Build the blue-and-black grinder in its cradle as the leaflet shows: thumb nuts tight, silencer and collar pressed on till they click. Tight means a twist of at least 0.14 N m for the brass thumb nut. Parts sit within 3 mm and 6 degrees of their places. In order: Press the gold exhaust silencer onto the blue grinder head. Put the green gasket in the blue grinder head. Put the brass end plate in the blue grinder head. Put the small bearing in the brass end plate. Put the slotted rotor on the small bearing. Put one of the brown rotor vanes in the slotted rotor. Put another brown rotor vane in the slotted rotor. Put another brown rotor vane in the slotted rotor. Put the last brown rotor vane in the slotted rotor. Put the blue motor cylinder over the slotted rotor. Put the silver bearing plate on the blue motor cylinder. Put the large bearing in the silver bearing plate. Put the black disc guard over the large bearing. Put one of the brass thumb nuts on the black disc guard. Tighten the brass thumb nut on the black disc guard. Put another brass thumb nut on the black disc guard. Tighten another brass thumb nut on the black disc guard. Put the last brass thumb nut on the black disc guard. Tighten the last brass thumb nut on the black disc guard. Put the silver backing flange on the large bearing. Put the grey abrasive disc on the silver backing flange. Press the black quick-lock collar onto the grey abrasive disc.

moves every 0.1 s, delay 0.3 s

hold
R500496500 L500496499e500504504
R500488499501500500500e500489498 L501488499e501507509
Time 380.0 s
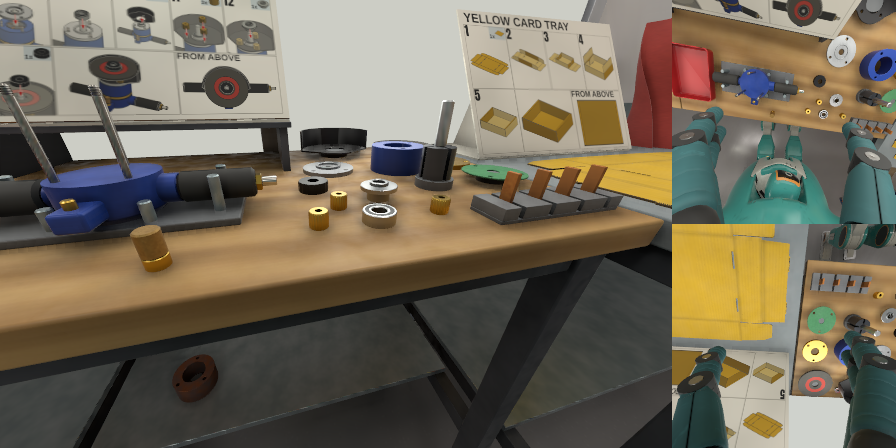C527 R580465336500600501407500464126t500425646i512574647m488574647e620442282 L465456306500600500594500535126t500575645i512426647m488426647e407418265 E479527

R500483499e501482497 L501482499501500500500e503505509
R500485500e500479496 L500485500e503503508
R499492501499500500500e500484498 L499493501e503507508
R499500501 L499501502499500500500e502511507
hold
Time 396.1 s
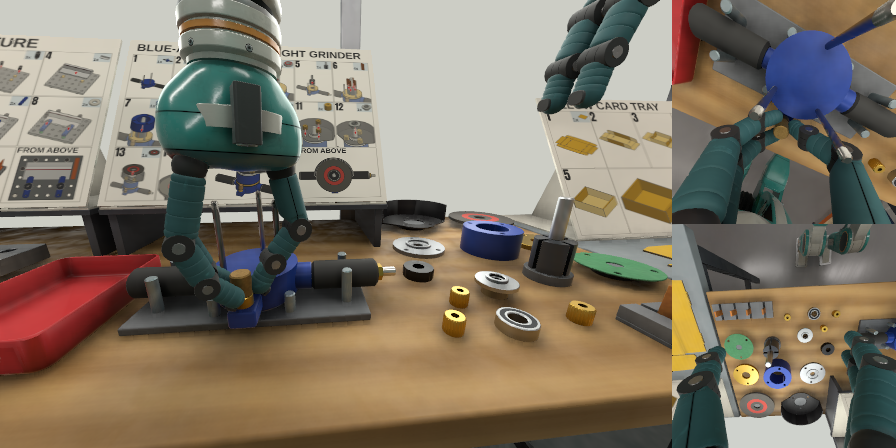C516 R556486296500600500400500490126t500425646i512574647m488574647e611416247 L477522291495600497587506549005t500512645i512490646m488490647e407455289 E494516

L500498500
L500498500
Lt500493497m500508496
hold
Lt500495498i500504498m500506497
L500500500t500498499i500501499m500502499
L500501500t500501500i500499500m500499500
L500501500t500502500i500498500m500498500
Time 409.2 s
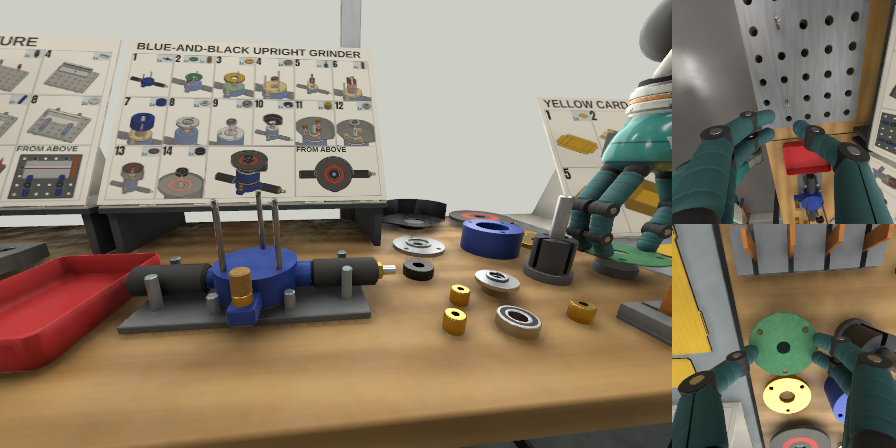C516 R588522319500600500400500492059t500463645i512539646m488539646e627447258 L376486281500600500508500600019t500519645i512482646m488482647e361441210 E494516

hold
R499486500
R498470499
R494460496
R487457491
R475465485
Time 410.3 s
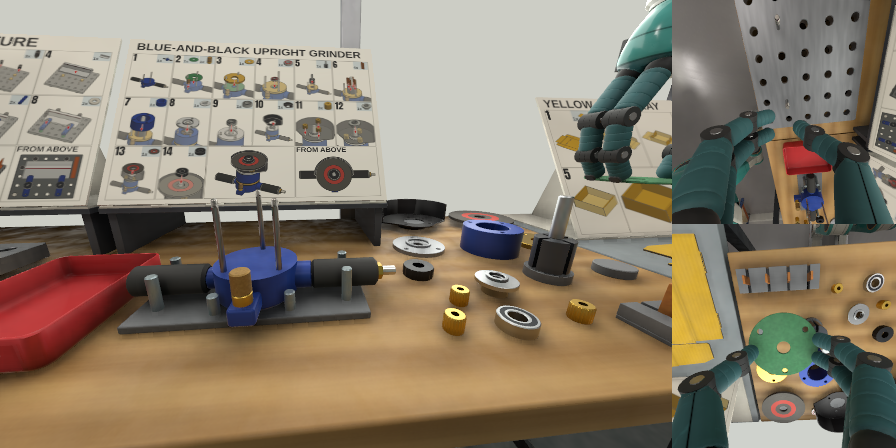C516 R577499312500600500400500492059t500463645i512539646m488539646e626443257 L376486281500600500508500600019t500519645i512482646m488482647e361441210 E494516

R450497493
R450497495
R449497496500500500500
R449497497
R449497498e460492530
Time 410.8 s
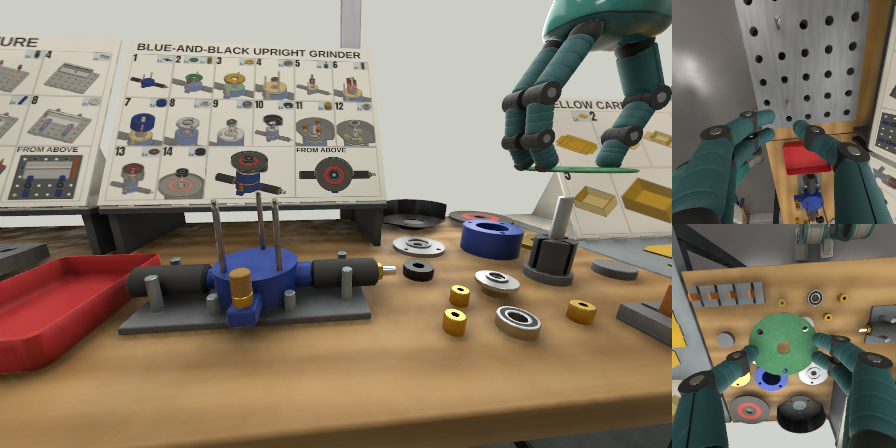C516 R550496306500600500400500492059t500463645i512539646m488539646e616441273 L376486281500600500508500600019t500519645i512482646m488482647e361441210 E494516

R449497498
R449496498
R449497498
R450497498
R450497498e452494513
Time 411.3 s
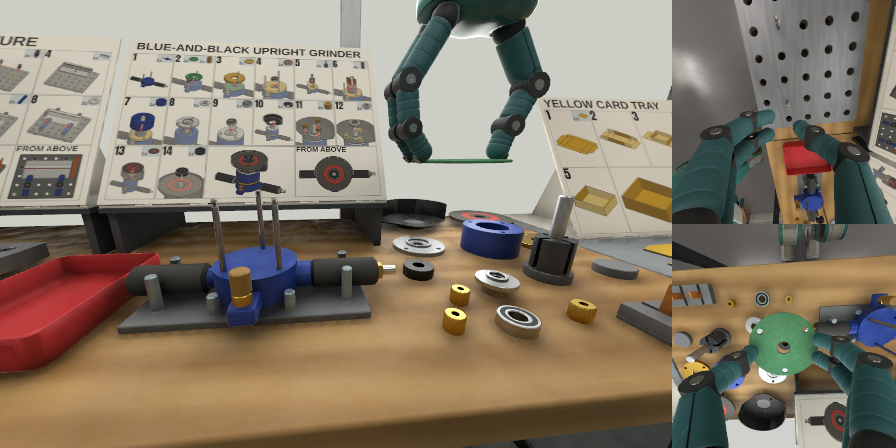C516 R521494305501600500400501492059t500463645i512539646m488539646e594438291 L376486281500600500508500600019t500519645i512482646m488482647e361441210 E494516

R449497498e452493509
R449498498
R453503498
R461508499
R477515499
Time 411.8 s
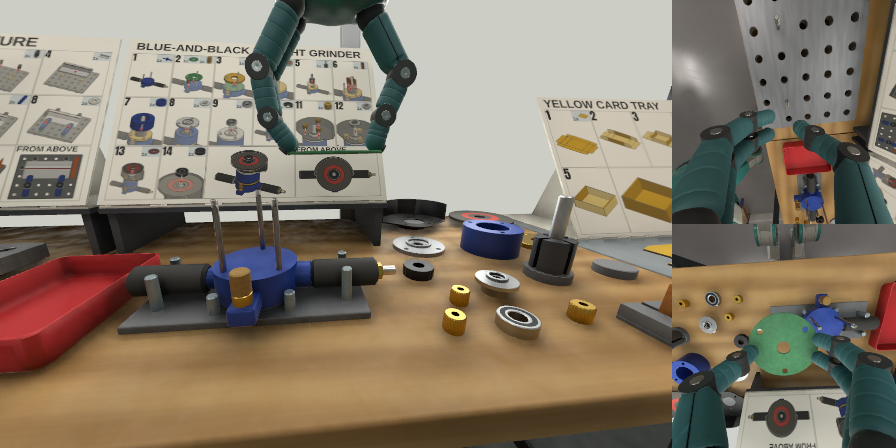C516 R493493304501600500400501492059t500463645i512539646m488539646e567435301 L376486281500600500508500600019t500519645i512482646m488482647e361441210 E494516

R493520500
R500515500
R501506500
hold
R500501500
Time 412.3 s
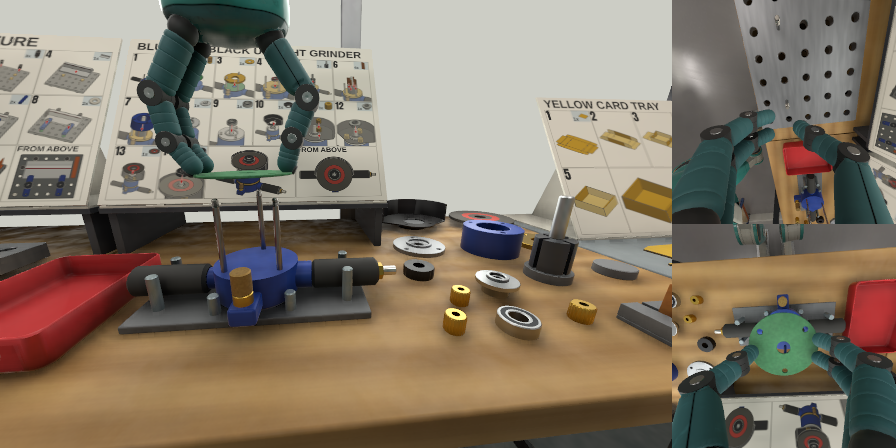C516 R477499304501600500400501492059t500463645i512539646m488539646e551439303 L376486281500600500508500600019t500519645i512482646m488482647e361441210 E494516

hold
hold
hold
R499502505499500500500
R498505509498500501500
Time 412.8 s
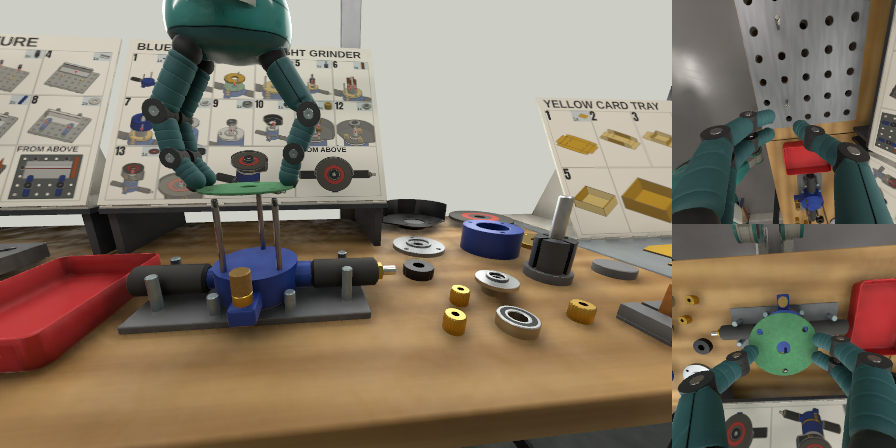C516 R477500304500600500400500492059t500463645i512539646m488539646e551440303 L376486281500600500508500600019t500519645i512482646m488482647e361441210 E494516

R499506507
R500504503e499500501
R500503500e499499500
R500504500e499500500
R500504500
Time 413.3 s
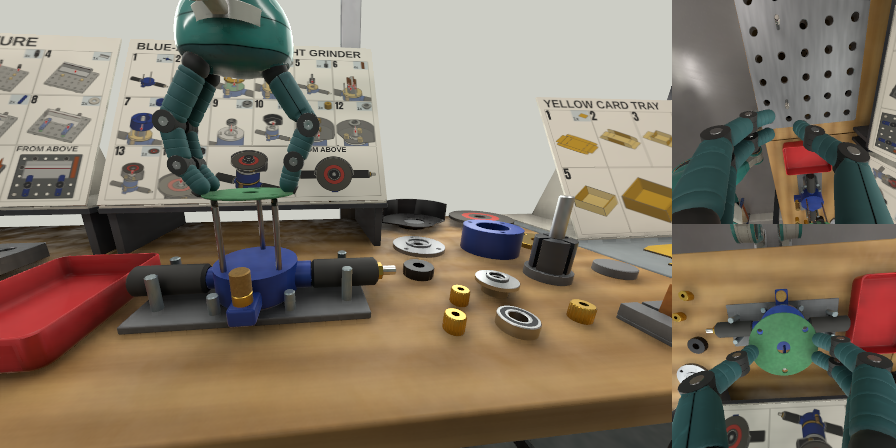C516 R476502306499600498400499492059t500463645i512539646m488539646e551442304 L376486281500600500508500600019t500519645i512482646m488482647e361441210 E494516

R500503501
hold
hold
R500510501
R500520501
R500524500
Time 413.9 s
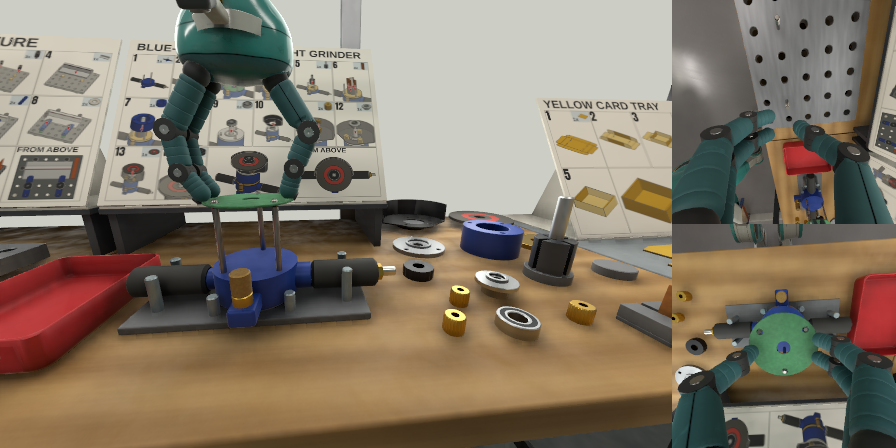C516 R476504306499600498400499492059t500463645i512539646m488539646e551442304 L376486281500600500508500600019t500519645i512482646m488482647e361441210 E494516

R500523500
R500522500
R500520500
R499514500
R499508500
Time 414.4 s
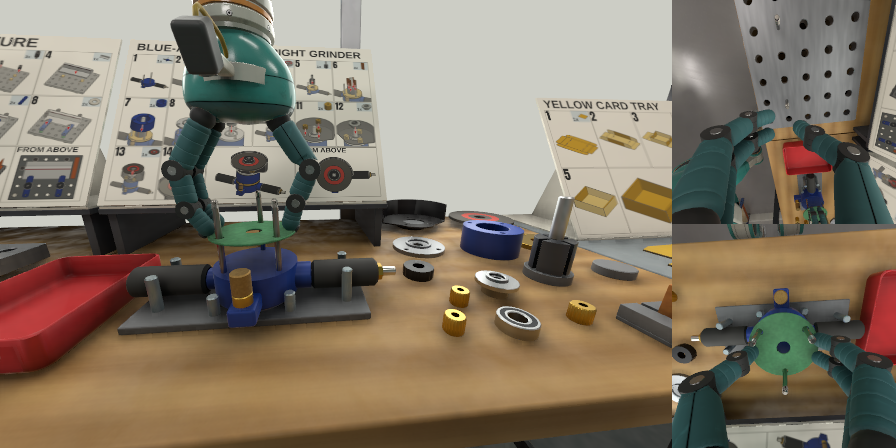C516 R476513306499600498400499492059t500463645i512539646m488539646e551447305 L376486281500600500508500600019t500519645i512482646m488482647e361441210 E494516

R500504500
hold
hold
R500501500499500500500t500509499m500493500
R500500500t500503500i500498500m500497500e498496499
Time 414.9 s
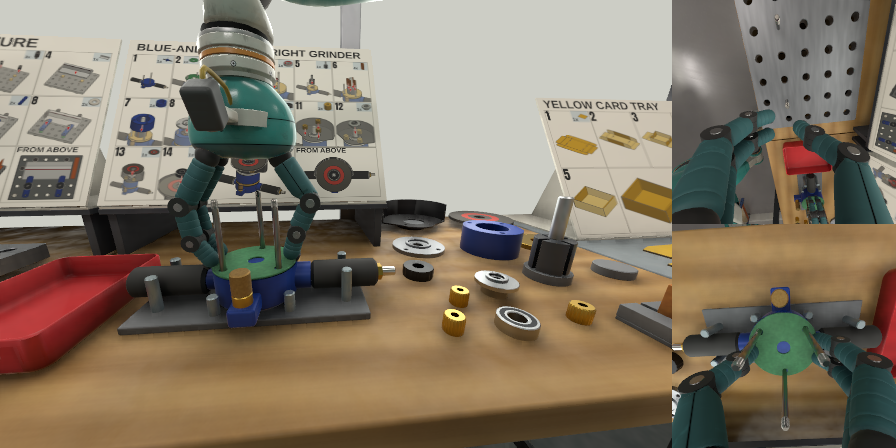C516 R476519306499600498400499492059t500463645i512539646m488539646e550451306 L376486281500600500508500600019t500519645i512482646m488482647e361441210 E494516

Rt500496500i500502500m500502500e499496499 Le499503500
Rt500493500i500504500m500504500
Rt500493500
Rt500493500m500504501
Rt500495500
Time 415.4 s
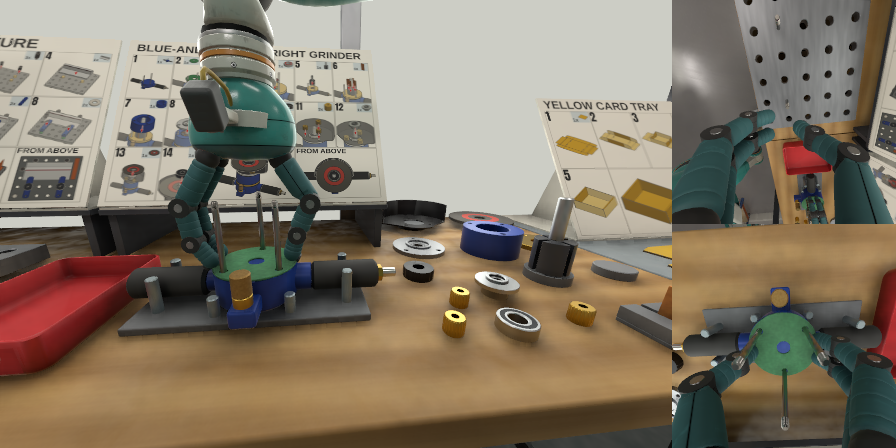C516 R476519306499600498400499492060t500462645i512539646m488539646e550450306 L376486281500600500508500600019t500519645i512482646m488482647e360441210 E494516

hold
R500498500m500499500
R500490500t500500501
R500480501t500502500
R500472501
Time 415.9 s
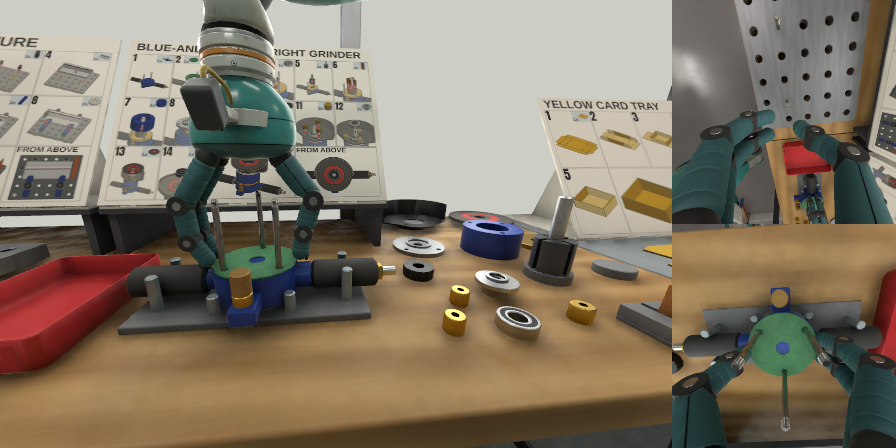C516 R476519306500600498400499492072t500454645i512542646m488544647e550450306 L376486281500600500508500600019t500519645i512482646m488482647e360442210 E494516

R500468500t500502500
R500469500
R500475500
R500486500
hold
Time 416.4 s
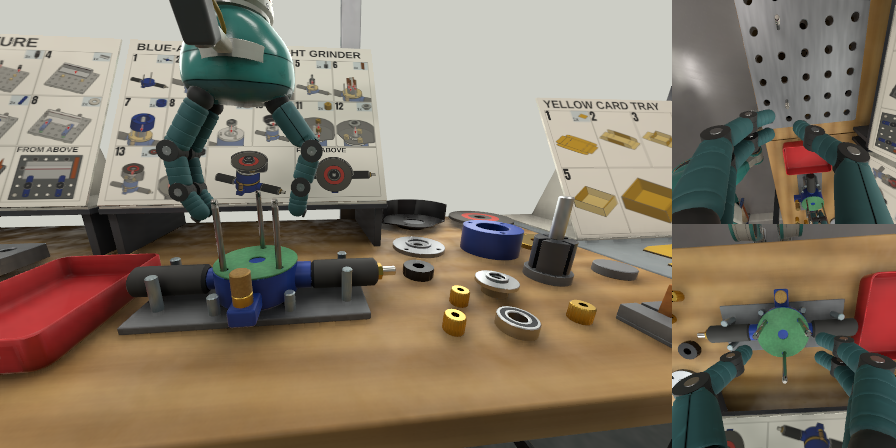C516 R476508306499600498400499492070t500456645i512542646m488543647e551444305 L376486281500600500508500600019t500519645i512482646m488482647e360442210 E494516

hold
R503487502500499500500i500499500
R509475504500498500500t500504500i500496500m500497500e508484495
R524478509501496500500t500501500i500499500m500499500
R538490514501493499500
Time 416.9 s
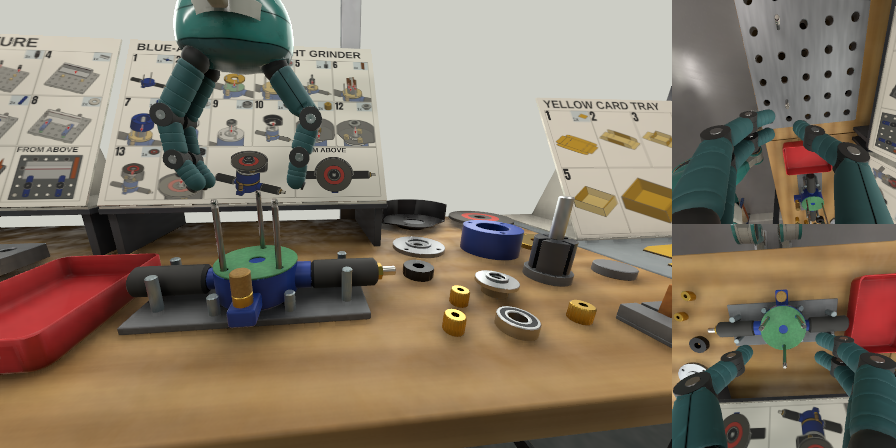C516 R476501306499600497400499492069t500456646i512542646m488543647e551441304 L376486281500600500508500600019t500519645i512482646m488482647e360442210 E494516

R545501517500491500500
R547509517500491500500
R547512517500491500500e542508494 L500500500500499500500
R546512517500491499500
R546512517500491499500
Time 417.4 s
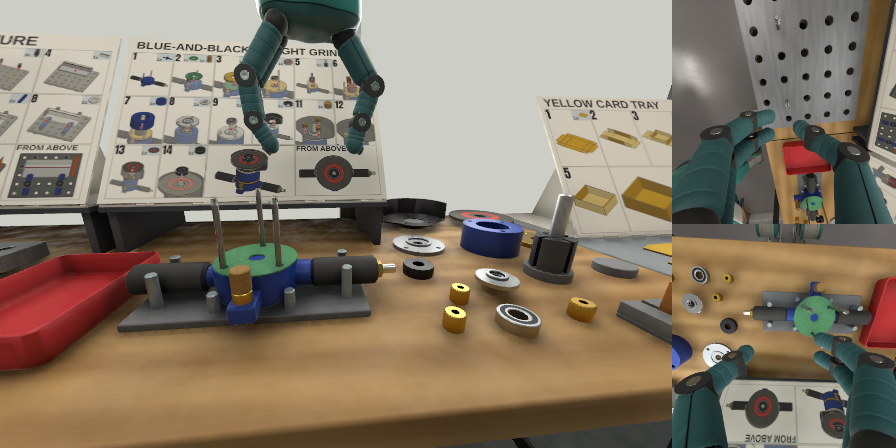C516 R494493313499600498402499480067t500458646i512541646m488541647e565438302 L376486281500600500508500600019t500519645i512482646m488482647e360442210 E494516

R546513517500491500500 L500501500
R546511517500491500500
R546511517500492500500e534507484
R546512517500492500500e531505483
R546512517501491500500e528506483
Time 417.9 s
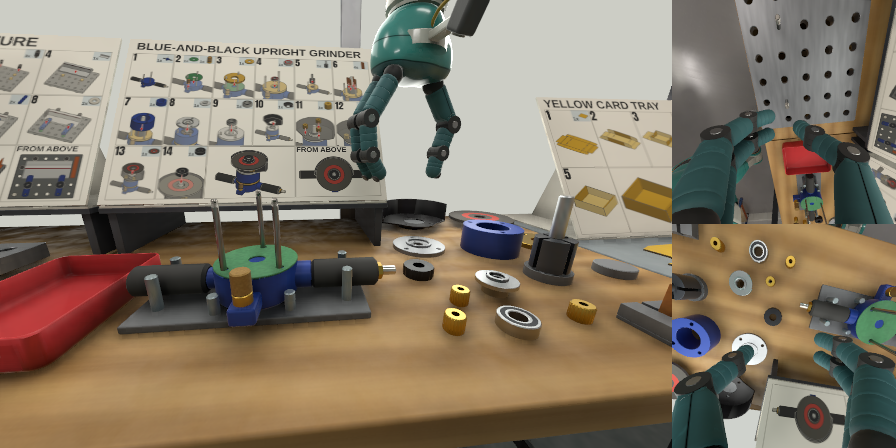C516 R520501322500600499407499463067t500457646i512541646m488541647e588444297 L376486281500600500507500600019t500519645i512482646m488482647e360442210 E494516

R546512517501491500500e525505483
R546512517500491500500
R547511517500491500500
R547512517501491499500
R546512517501491499500
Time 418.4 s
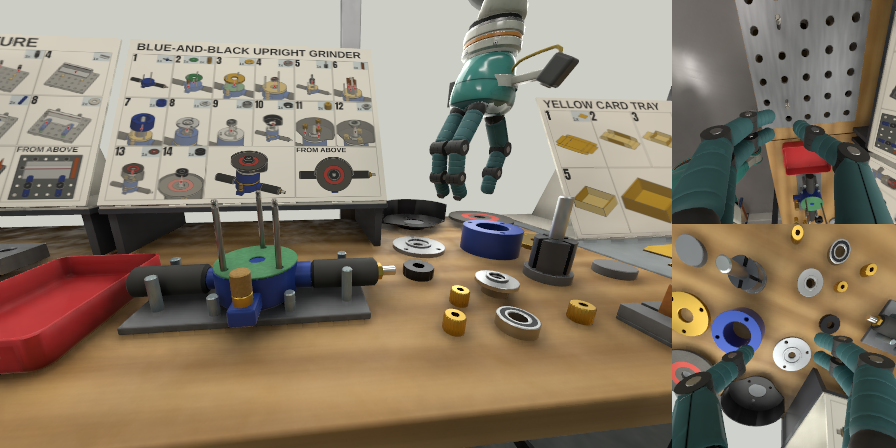C516 R543507330500600499413499450067t500457646i512541646m488541647e604448288 L376486281500600500507500600019t500519645i512482646m488482647e360442210 E494516

R546512518501491500500
R546511518501492500500
R544512516500492500500e507502492
R532514512500493500500
R519515507501496500500
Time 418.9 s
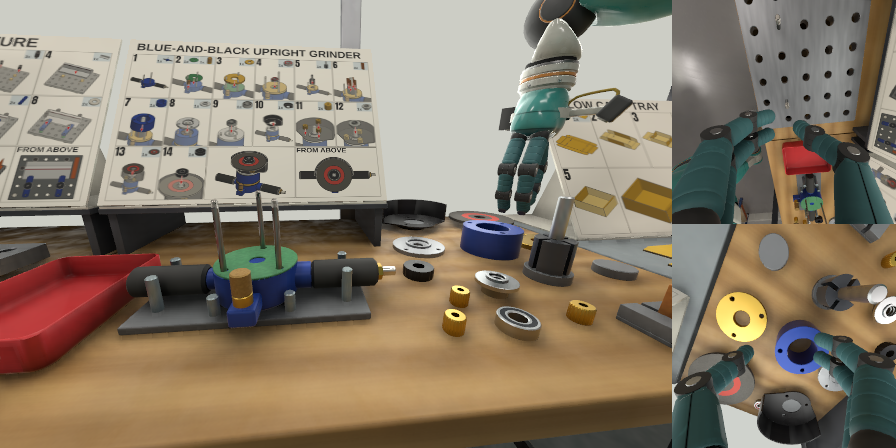C516 R572514340500600500424500435067t500457646i512541646m488541647e614451279 L376486281500600500507500600019t500519645i512482646m488482647e360442210 E494516

R509511503
R504505502
hold
hold
hold
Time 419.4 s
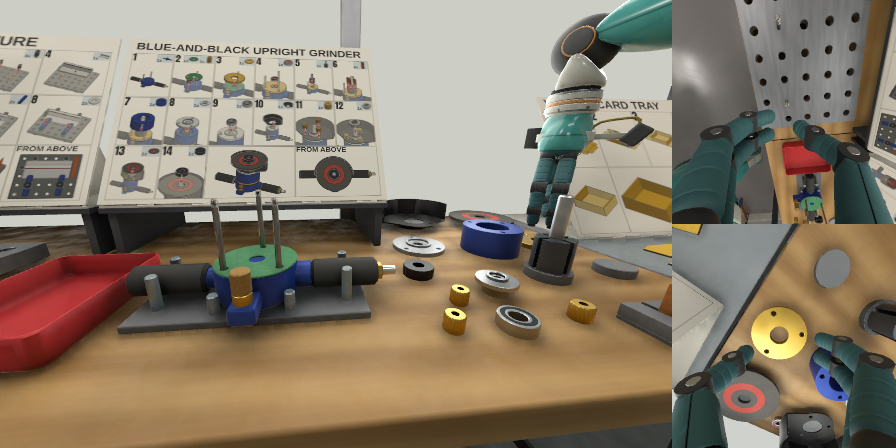C516 R585520344500600500430500429067t500457646i512541646m488541647e616453277 L376486281500600500507500600019t500519645i512482646m488482647e360442210 E494516

R502512501
R504523502
R504523502
R502516501
R500509500
hold
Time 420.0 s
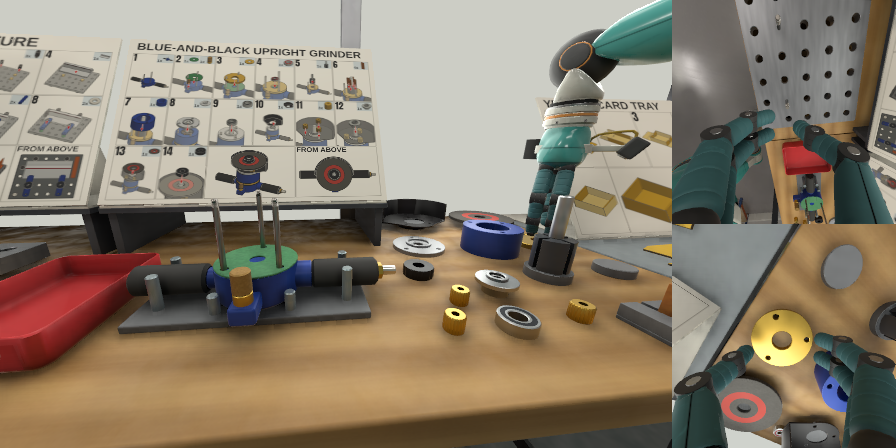C516 R586525345500600500430500429067t500457646i512541646m488541647e616455278 L376486281500600500507500600019t500519645i512482646m488482647e360442210 E494516

Ri500501501
hold
Rt500504500i500496501m500496501
R500503499t500510500i500495500m500495500
R500502500
Rt500505500i500495500m500495500
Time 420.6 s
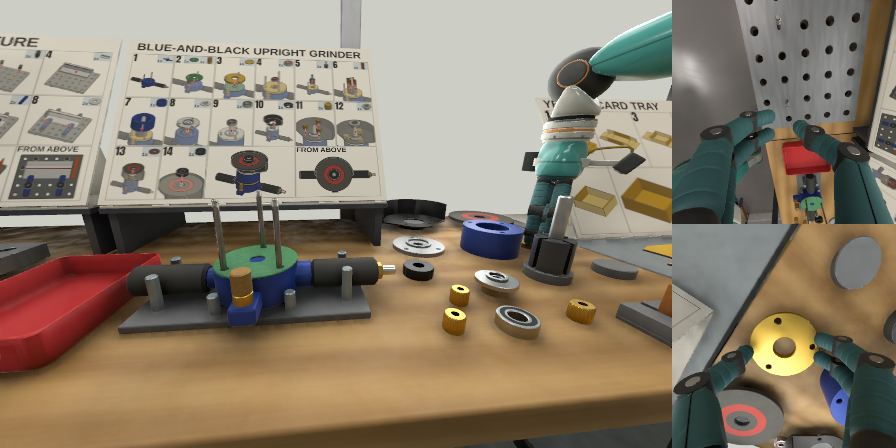C516 R586529345500600500430500429067t500457646i512541646m488541646e616457278 L376486281500600500507500600019t500519645i512482646m488482647e360442210 E494516

Ri500499500m500499500
R500502500t500510498i500492499m500492499
Rt500522495i500483498m500483498
Rt500530491i500476496m500476496
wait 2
R501496500
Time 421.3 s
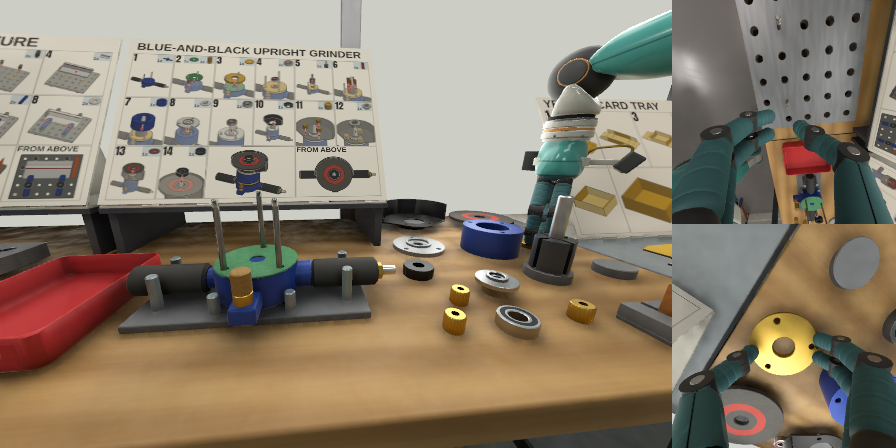C516 R586528345500600500430500429060t500463646i512539646m488540646e616456278 L376486281500600500507500600019t500519645i512482646m488482647e360442210 E494516

R501490500
R500482501
R499480500
R500486500
R500494500
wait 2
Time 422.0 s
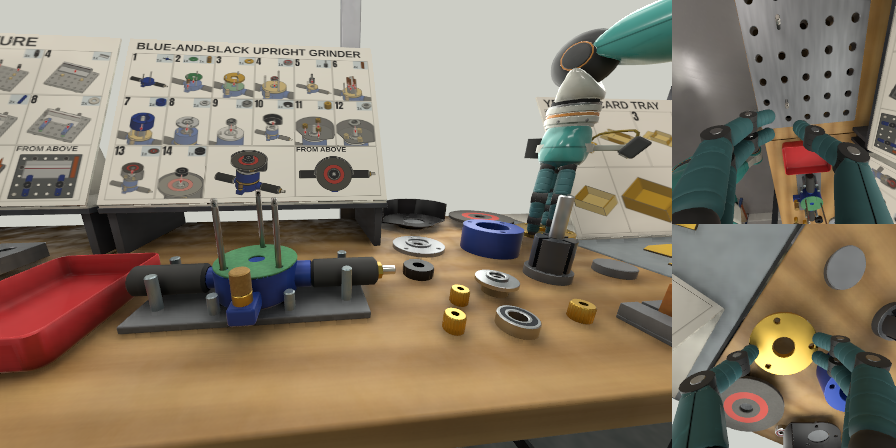C516 R586523345500600500430500429059t500463645i512539647m488539647e616455277 L376486281500600500507500600019t500519645i512482646m488482647e360442210 E494516

R494487498
R486475495
R471476489e496490502
R458484484e492490506
R452488482
